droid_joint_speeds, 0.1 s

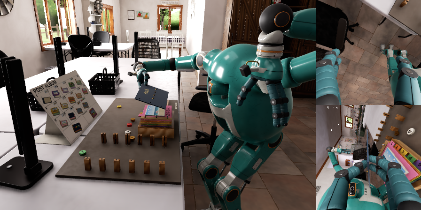R joints 27 79 -2 107 -29 60 -94, 447 -223 965, 12 97 -22, 23 -24 -94, 0, tips 0 -8 145, 12 7 146, -12 6 147. L joints 85 129 -42 120 -55 96 -66, 319 423 1053, 0 0 -100, 0 -100 0, 126, tips 0 75 145, 12 -74 147, -12 -74 147. Torso joints 392. Base. Camera 776 847 1275, -33 -88 -35, -94 35 1

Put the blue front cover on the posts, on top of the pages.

[-0.16, 0.00, -0.12, -0.09, 0.17, 0.15, 0.25, 1.00, 0.000, 0.000, 0.000, 0.000, 0.000, 0.000, 0.000, 0.000, 0.000, 0.00, 0.01, -0.01, 0.00, 0.00, 0.00, -0.01, 0.00, 0.000, 0.000, 0.000, 0.000, 0.000, 0.000, 0.000, 0.000, 0.000, 0.000, 0.000, 0.000, 0.00]
